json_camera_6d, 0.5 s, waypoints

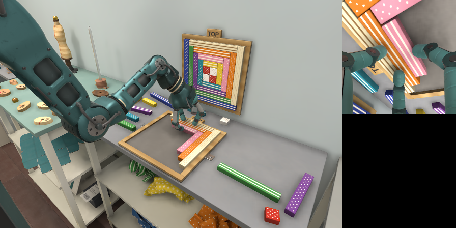R 58 30 790, 16 75 64, -98 2 22, 43, tips 0 -29 152, 27 15 153, -25 15 153. Base. Camera 472, -3 -86 -52
{"arm": {"position": [0.058, 0.030, 0.790], "rotation": [-0.151, 0.658, -0.738, -0.976, 0.018, 0.217], "gripper": 0.043, "thumb": [0.000, -0.029, 0.152], "index": [0.027, 0.015, 0.153], "middle": [-0.025, 0.015, 0.153]}, "base": [0.000, 0.000, 0.000]}

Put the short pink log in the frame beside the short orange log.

{"arm": {"position": [0.055, 0.033, 0.787], "rotation": [-0.151, 0.658, -0.737, -0.976, 0.020, 0.217], "gripper": 0.040, "thumb": [0.000, -0.029, 0.153], "index": [0.023, 0.013, 0.152], "middle": [-0.026, 0.015, 0.153]}, "base": [0.000, 0.000, 0.000]}
